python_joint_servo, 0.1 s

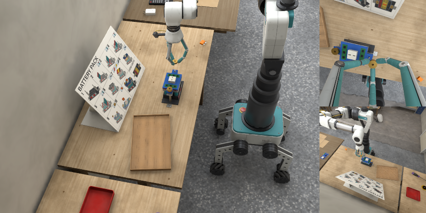R joints 110 12 -94 110 103 -84 -152, 476 112 944, 0 0 -100, -35 -94 0, 21, tips 0 -16 199, 15 9 199, -15 9 199. Torso joints 281. Base. Camera 269 1323 2176, 15 -60 -79, -98 -17 -6
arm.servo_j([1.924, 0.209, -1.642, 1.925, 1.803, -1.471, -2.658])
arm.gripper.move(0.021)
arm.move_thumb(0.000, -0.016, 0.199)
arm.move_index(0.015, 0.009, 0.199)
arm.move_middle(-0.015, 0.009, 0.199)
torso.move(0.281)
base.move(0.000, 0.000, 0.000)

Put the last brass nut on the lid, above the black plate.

arm.servo_j([1.915, 0.177, -1.618, 1.896, 1.795, -1.492, -2.823])
arm.gripper.move(0.006)
arm.move_thumb(0.000, -0.011, 0.198)
arm.move_index(0.008, 0.004, 0.197)
arm.move_middle(-0.008, 0.004, 0.197)
